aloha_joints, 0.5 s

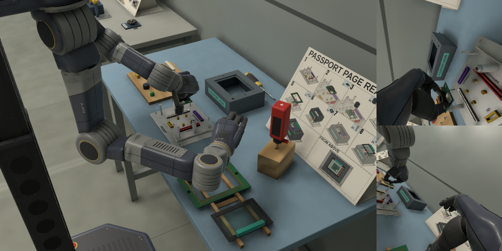R joints 67 10 -16 77 82 -96 -94, 422 -311 148, 48 47 -74, 53 52 67, 96, tips 15 -12 123, 21 106 124, 4 106 125, -13 107 122, -28 104 102. L joints -11 35 -69 71 -16 -106 55, 438 23 100, 0 64 -77, -100 0 -1, 7, tips 15 -32 124, 15 -63 125, 7 -45 62, -10 -43 56, -22 -42 51. Torso joints 751. Base. Camera -20 -1079 845, 32 74 -59, 90 -43 -6
[-0.195, 0.615, -1.209, 1.245, -0.282, -1.852, 0.956, 0.07, 0.015, -0.032, 0.124, 0.015, -0.063, 0.125, 0.007, -0.045, 0.062, -0.010, -0.043, 0.056, -0.022, -0.042, 0.051, 1.177, 0.170, -0.274, 1.353, 1.423, -1.678, -1.648, 1.00, 0.015, -0.012, 0.123, 0.021, 0.106, 0.124, 0.004, 0.106, 0.125, -0.013, 0.107, 0.122, -0.028, 0.104, 0.102, 0.751, 0.000, 0.000, 0.000]

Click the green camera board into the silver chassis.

[-0.374, 0.621, -1.155, 1.003, -0.245, -1.743, 1.083, 0.00, 0.017, -0.051, 0.117, 0.018, -0.045, 0.119, 0.006, -0.045, 0.062, -0.011, -0.043, 0.055, -0.021, -0.042, 0.051, 1.177, 0.169, -0.274, 1.352, 1.423, -1.678, -1.648, 1.00, 0.015, -0.012, 0.123, 0.021, 0.106, 0.124, 0.004, 0.106, 0.125, -0.013, 0.107, 0.122, -0.028, 0.104, 0.102, 0.751, 0.000, 0.000, 0.000]
